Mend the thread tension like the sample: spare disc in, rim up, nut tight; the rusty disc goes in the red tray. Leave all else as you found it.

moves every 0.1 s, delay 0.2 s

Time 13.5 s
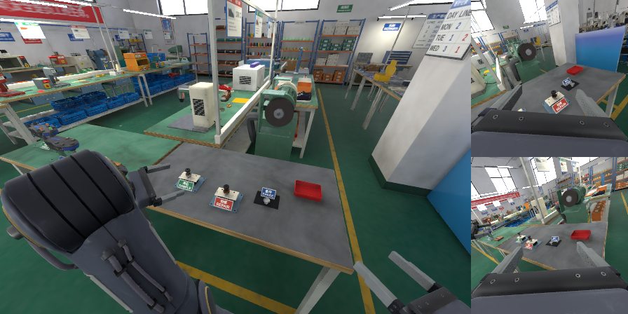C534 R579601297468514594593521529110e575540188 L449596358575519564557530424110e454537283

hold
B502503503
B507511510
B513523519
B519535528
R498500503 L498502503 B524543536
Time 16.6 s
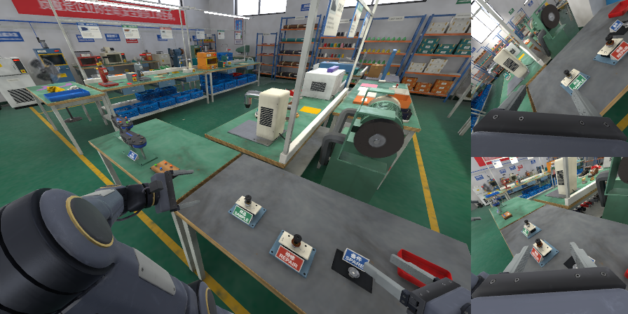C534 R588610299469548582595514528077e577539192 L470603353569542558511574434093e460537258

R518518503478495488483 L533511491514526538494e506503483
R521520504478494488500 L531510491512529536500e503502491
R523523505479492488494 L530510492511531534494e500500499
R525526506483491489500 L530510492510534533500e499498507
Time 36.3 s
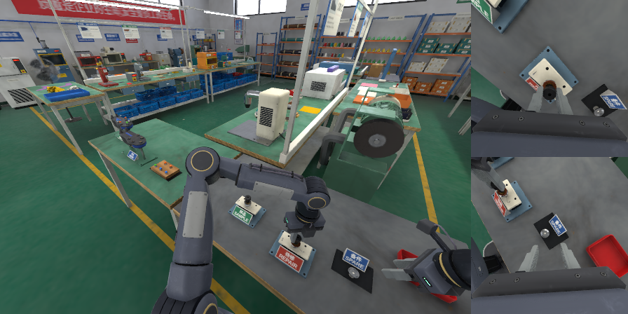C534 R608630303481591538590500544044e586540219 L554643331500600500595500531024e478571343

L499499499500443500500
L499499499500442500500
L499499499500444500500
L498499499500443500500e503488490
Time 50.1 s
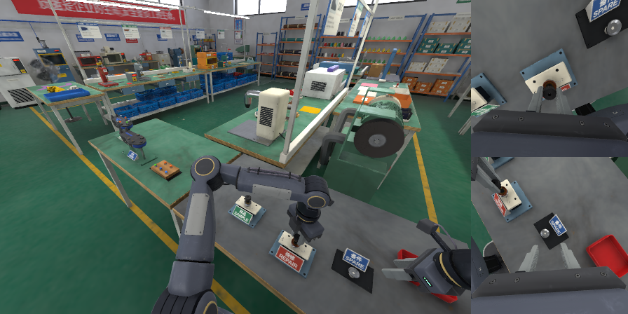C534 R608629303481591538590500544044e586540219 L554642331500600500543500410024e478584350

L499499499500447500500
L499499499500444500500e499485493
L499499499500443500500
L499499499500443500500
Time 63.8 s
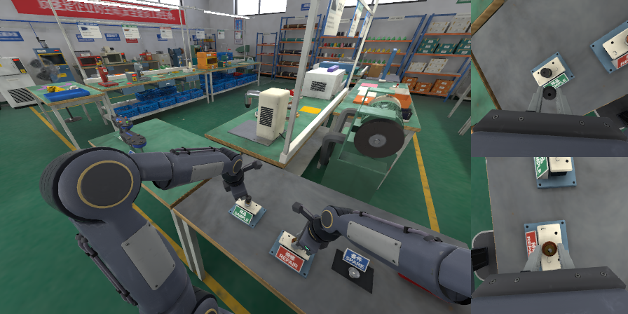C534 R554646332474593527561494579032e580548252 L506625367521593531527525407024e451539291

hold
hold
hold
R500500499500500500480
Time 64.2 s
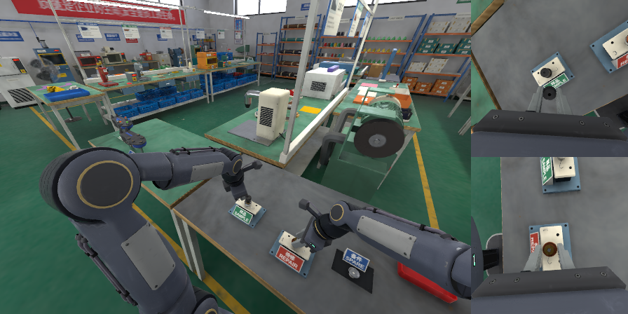C534 R554646332467591525559500580032e583549253 L506625367521593531527525407024e451539291

hold
hold
hold
hold
hold
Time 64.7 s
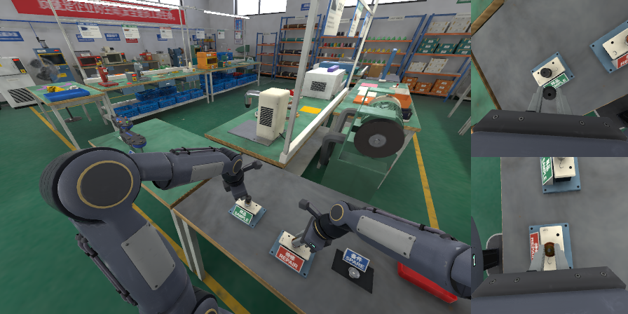C534 R554646332467591524559500580018e583549253 L506625367521593531527525407024e451539291

R500497499
R500492499
R500486499
R500480498
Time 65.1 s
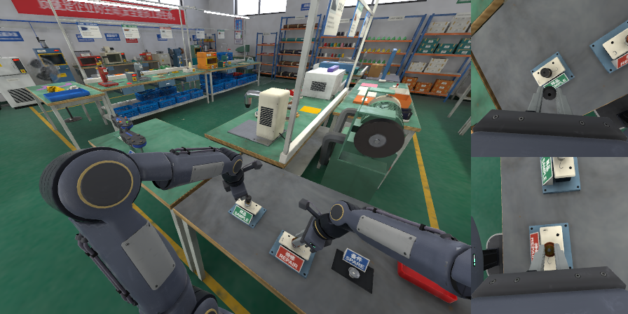C534 R554645332467591524559500580018e583549252 L506625367521593531527525407024e451539291

R500480498
R500484499
R500490499
R500495499
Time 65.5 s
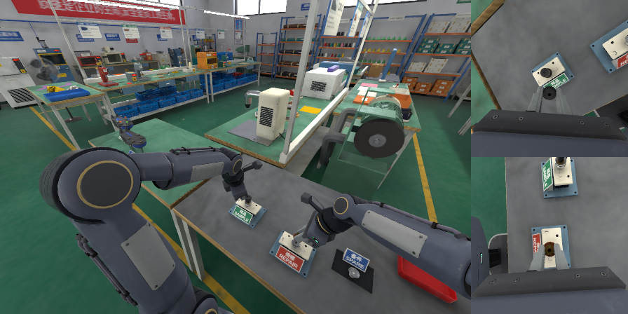C534 R554637332467591525560500580018e582546249 L506625367521593531527525407024e451539291

hold
hold
hold
R500501498
R500503498
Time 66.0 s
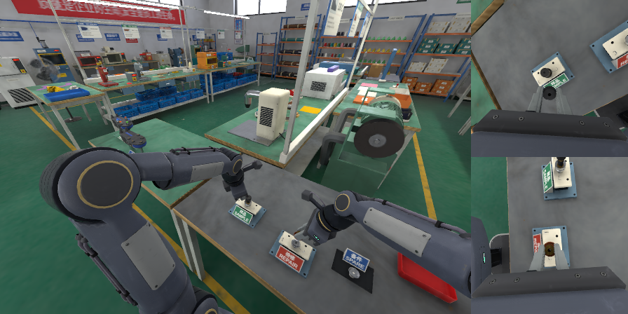C534 R554636332467591524559500580018e582546248 L506625367521593531527525407024e451539291

R500505498
R500506498
R500505499
R500505499
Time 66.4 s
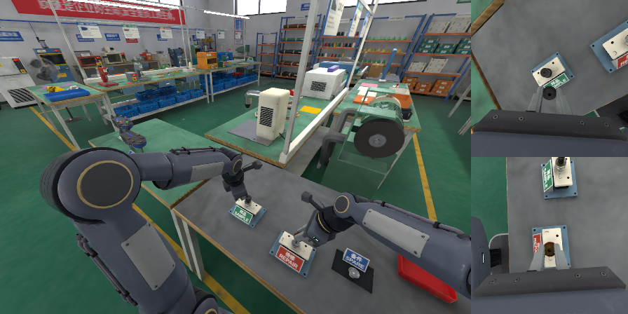C534 R554638332467591524559500580018e582547249 L506625367521593531527525407024e451539291

R500505499
R500506498
R500505498
R500505498
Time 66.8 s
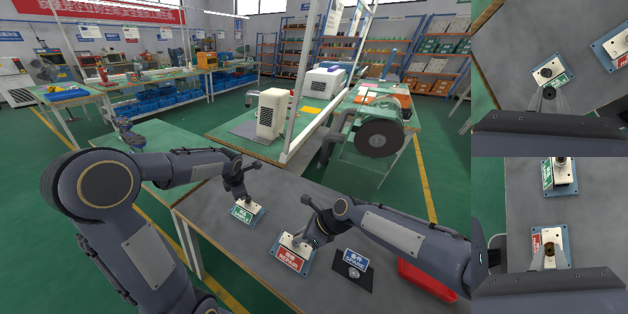C534 R554640332467591525560500580018e582547250 L506625367521593531527525407024e451539291

R500505499499500500500
R500505499
R500505499
R500505499
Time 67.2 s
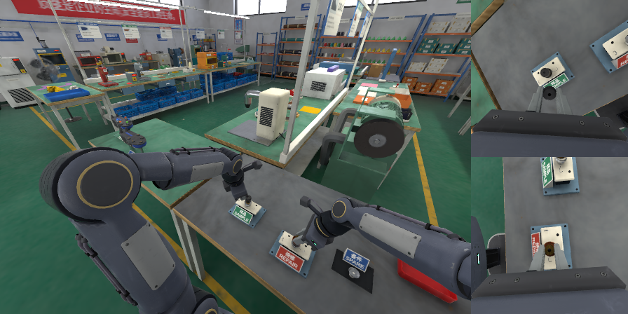C534 R554643332467591524560501580018e582548251 L506625367521593531527525407024e451539291

R500506498
R500506498 L500500499
R500504498
hold
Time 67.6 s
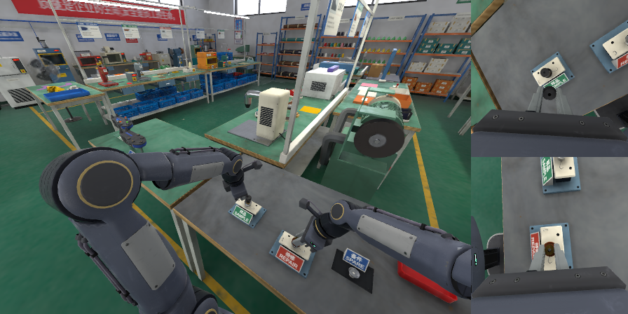C534 R554645332467591524560500580018e583549252 L506626367521593531527525407024e451539291

hold
R500500498500500500512
hold
hold
hold
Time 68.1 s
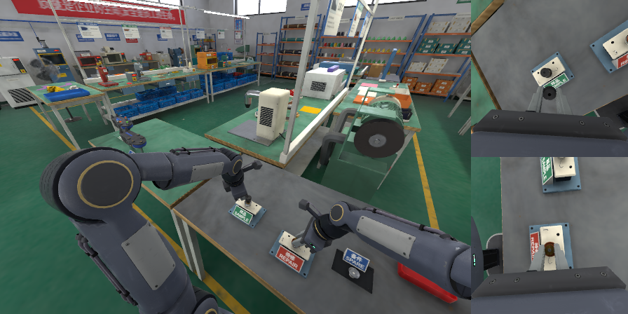C534 R554646332467591524560500580018e583549253 L506626367521593531527525407024e451539291

hold
R500499500501501498500
R500500500502501495500
R500501499503502491500
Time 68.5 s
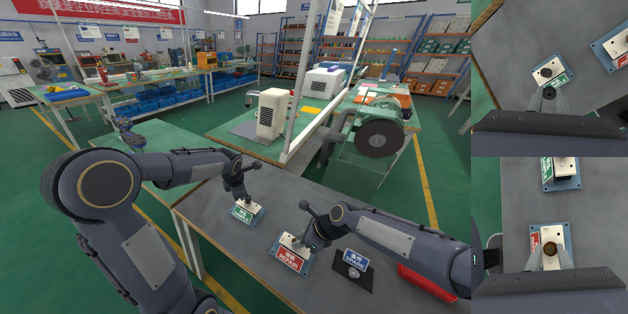C534 R554646332468592525560499580030e582549253 L506626367521593531527525407024e451539291

R500502499505504488504
R500502498506505486500
R500502498506504485500
R500502499505503488500
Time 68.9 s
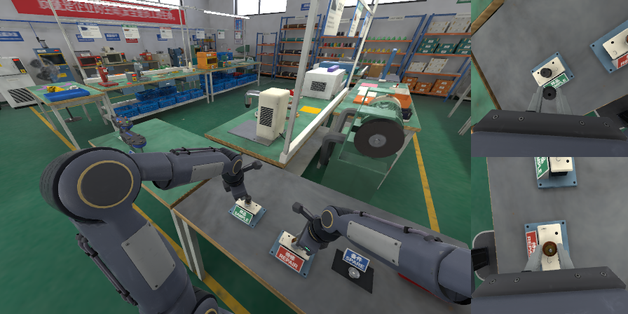C534 R554647332484594532563485576030e573545251 L506626367521593531527525407024e451539291

R500501499503502493500
R501500499502502496500e493499500
hold
hold
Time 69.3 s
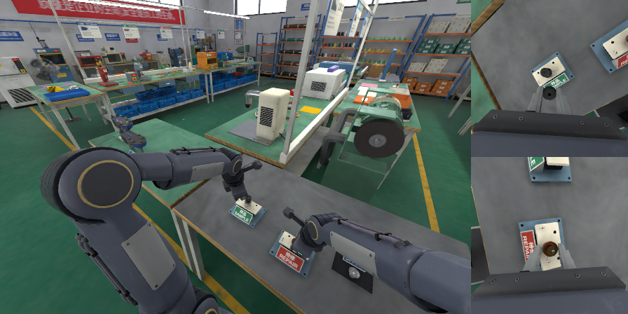C534 R554648332497593537563473573034e564543250 L506626367521593531527525407024e451539291

R500499498500500500481
hold
hold
hold
R500500499
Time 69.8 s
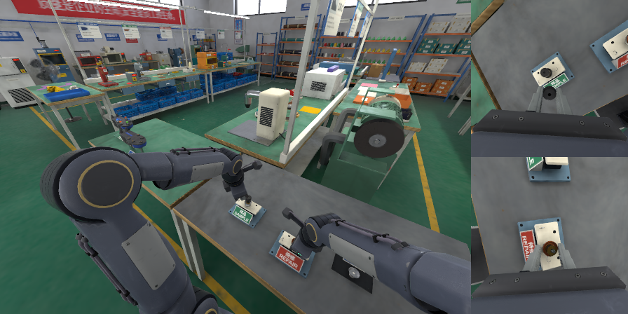C534 R554648331498593537563472573027e564543250 L506626367521593531527525407024e451539291

hold
hold
hold
hold
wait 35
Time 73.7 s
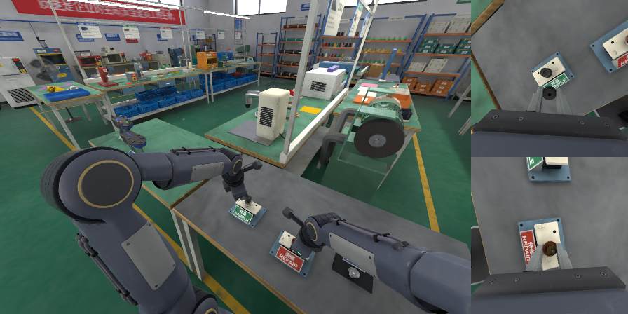C534 R554648332497593537563473573027e564543250 L506626367521593531527525407024e451539291

hold
hold
hold
hold
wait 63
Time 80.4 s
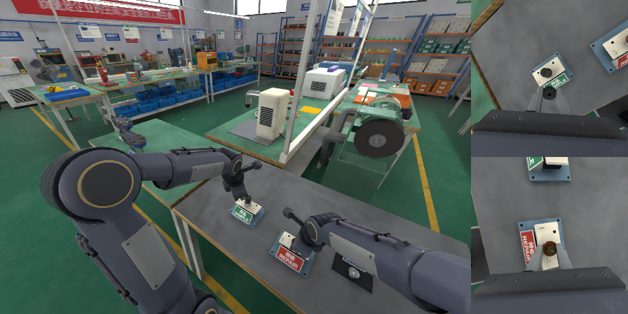C534 R554648331497593536563473573027e565543250 L506626367521593531527525407024e451539291

R500499499500500500500
hold
hold
hold
R500499499501500500510
R500499499501500500508
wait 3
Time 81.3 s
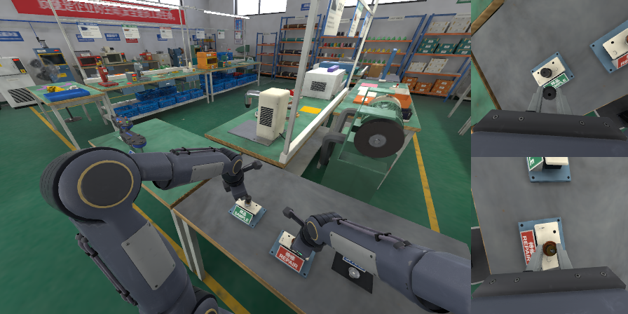C534 R554648331497593536563474573026e565543250 L506626367521593531527525407024e451539291

hold
hold
R500500499500499501500
R500500499499499503500
R501499499497498507497
